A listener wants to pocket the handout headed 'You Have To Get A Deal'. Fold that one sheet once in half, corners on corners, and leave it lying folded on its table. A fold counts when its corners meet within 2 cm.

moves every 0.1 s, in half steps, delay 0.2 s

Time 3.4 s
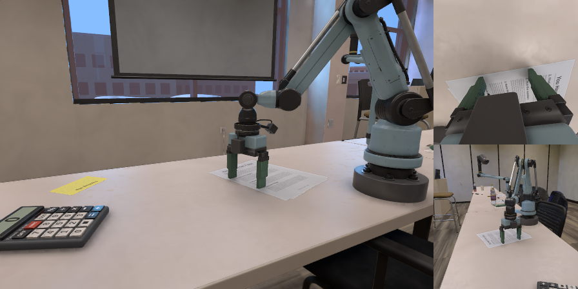C512 R522563417500600500433500575094

R500504500
R500500500
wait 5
R500500500500500500494
R500502500
hold
hold
hold
hold
R500504500500500500497
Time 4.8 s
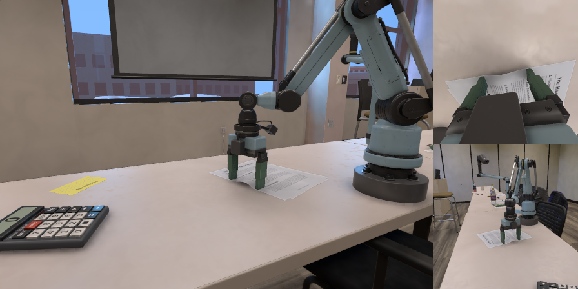C512 R522563417500600500433500575088

R500502500
R500502500500500500495
R500502500505500496500
R500500500507500491493
R500500500510500487500
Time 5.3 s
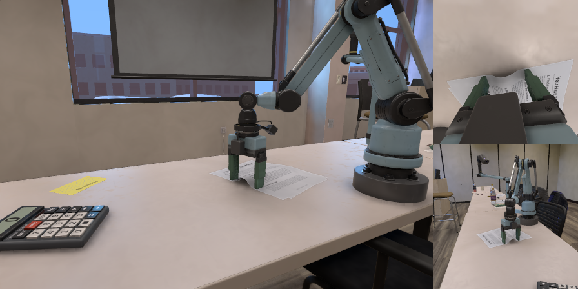C512 R522563417500600500433500575081

R500500500511500486492
R500500500513500485500
R500502500511500486490
R500502500508500492490
hold
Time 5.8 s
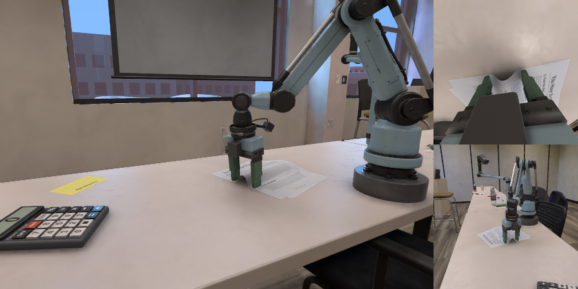C512 R522563417511599510433500575059

hold
R500502500500500500490
R500502500500500500490
R500502500500500500503
hold
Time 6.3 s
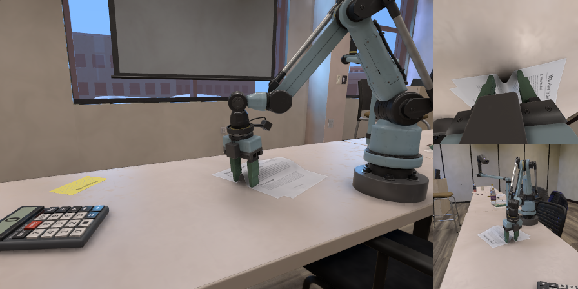C512 R522563417513599512433500574046

R500502500500500500491
R500502500500500500490
R500502500500500500490
hold
hold
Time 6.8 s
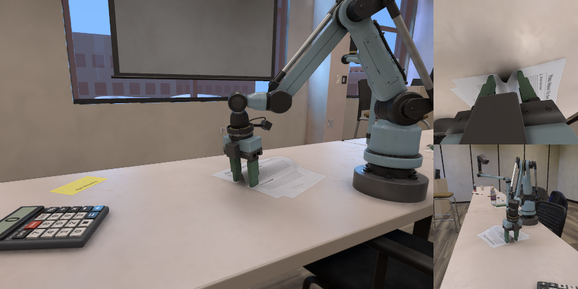C512 R522563417513599512433500574045

hold
R500500500500500500490
R500500500500500500490
R500502500500500500490
hold
hold
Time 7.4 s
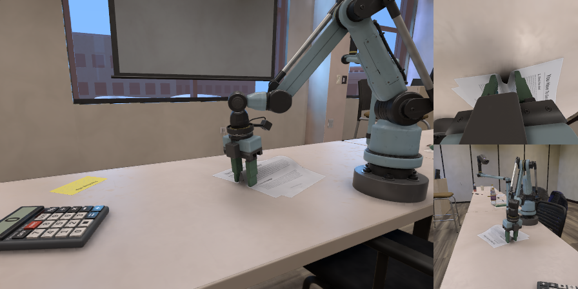C512 R522563417513599512433500574039

hold
R500502500500500500503
hold
hold
hold
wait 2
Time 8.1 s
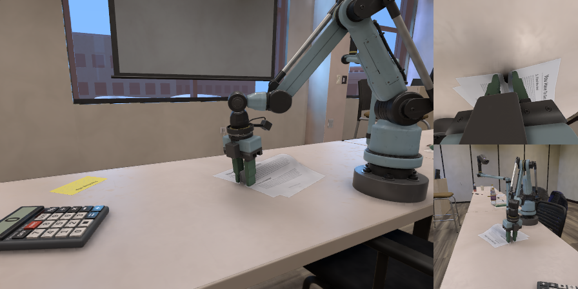C512 R522563417513599512433500574032

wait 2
R501502502
R495502504
R491502508
R486502513
R483502516
R481502517
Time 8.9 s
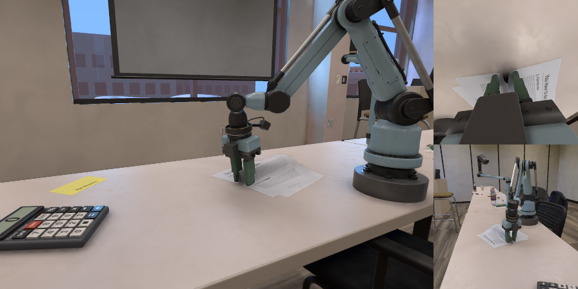C512 R520563418513599511433500574032

R481502517
R479502518
R479502518
R482502514
R487502510
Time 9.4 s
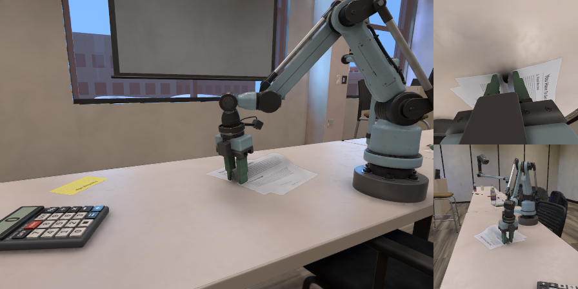C512 R515563422513599511433500574032

R492502508
R495502504
R497502503
hold
hold
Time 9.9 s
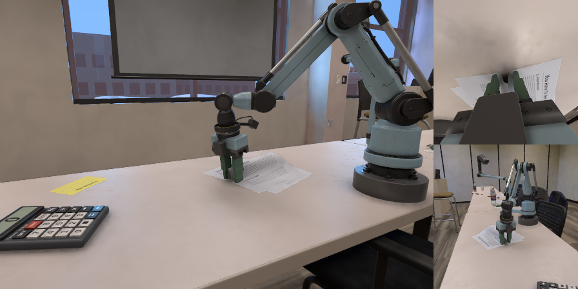C512 R513563424513599511433500574032

hold
R500502500502502499508
R500502500505502496500
R502500499508500492516
R505500496509500490500
R506502493509500490523
R507502491509500490500
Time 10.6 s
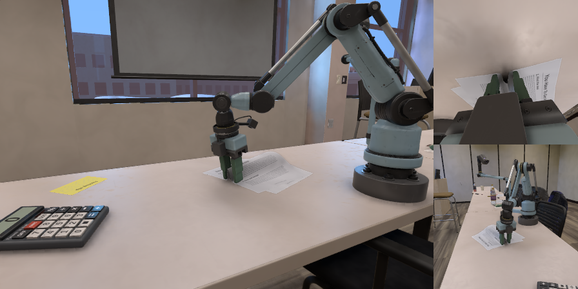C512 R514563424516598515434500575041

R509502490509500490507
R509502490509500490500
R509502490507500491505
R507502491
R508502492
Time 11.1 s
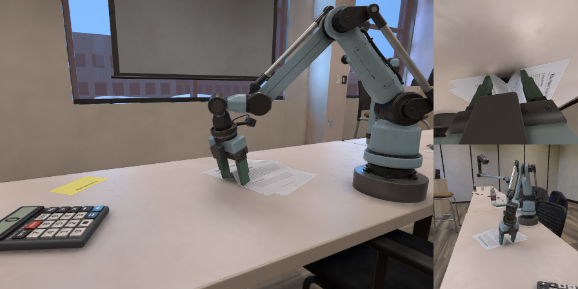C512 R515562421524595522434500575068

R508502492
R507502495
hold
R502502499
hold
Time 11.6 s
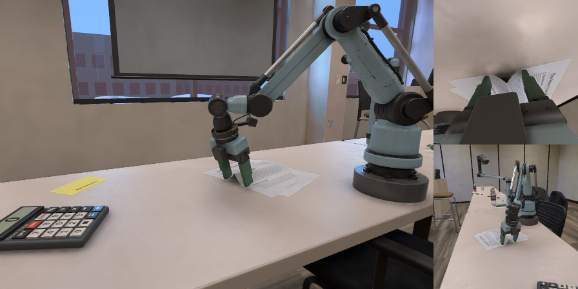C512 R517562420526594523434500575068

hold
R500502500500500500490
R496502502500500500490
R494502502500500500490
R491502504500500500490
R492502506500500500490
R490502507500500500490
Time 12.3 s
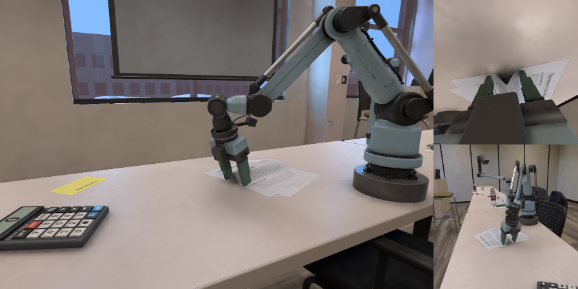C512 R516562420526594523434500575058

R490502507500500500490
R490504507500500500490
R490504507500500500490
R492502506500500500490
R493502505
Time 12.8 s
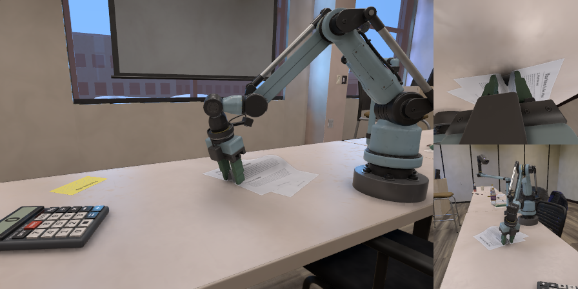C512 R514562421526594523434500575036

R495502504
hold
hold
hold
hold
R499502503501500502490
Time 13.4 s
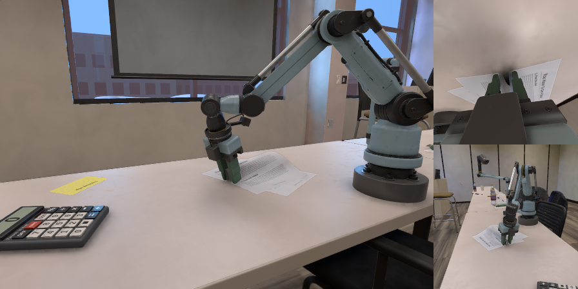C512 R513562422526594523434500575029

R496502506499498503490
R495500509498498501490
R493500509500500500500
R493498509500500500490
R494494507500500500491
R495488504500500500491
R498482501500500500491
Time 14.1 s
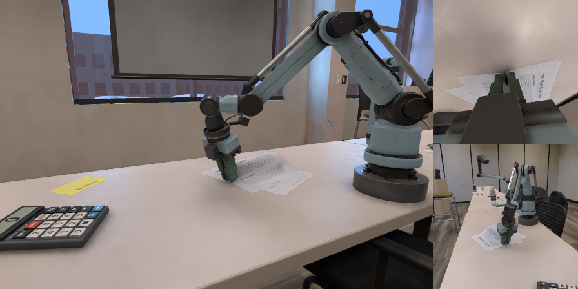C512 R511562424525594523433500574019

R502472499500500500495
R503460497
R506446493
R509436490
R511426486
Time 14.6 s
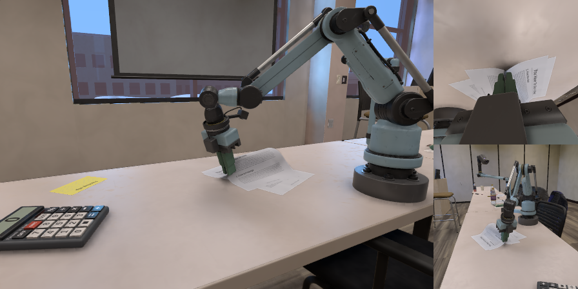C512 R511555424525594522433500574006

R511422484
R510424483
R509432485
R508446488
R508462492
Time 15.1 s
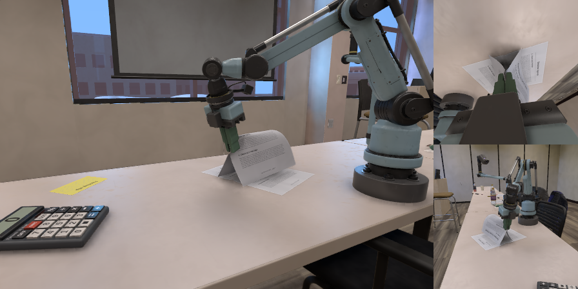C512 R514537420525594522433500574006

R505480496
hold
hold
hold
hold
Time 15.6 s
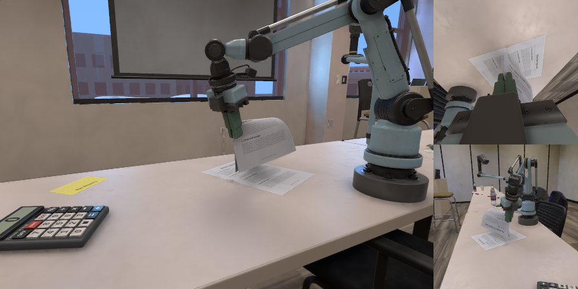C512 R515531419525594522433500574006

R490500487
R478500470
R464500448
R453500433
R448500425
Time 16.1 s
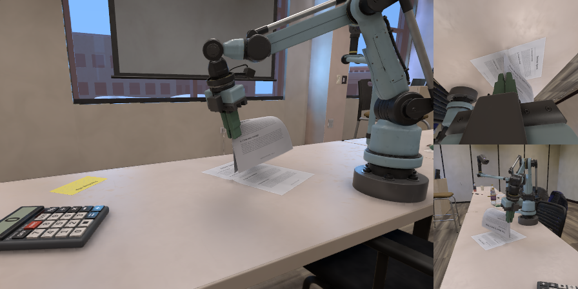C512 R512531415525594523433500574006

R447500423500502500500
R447500423
R447502423
R445502424
R448508426
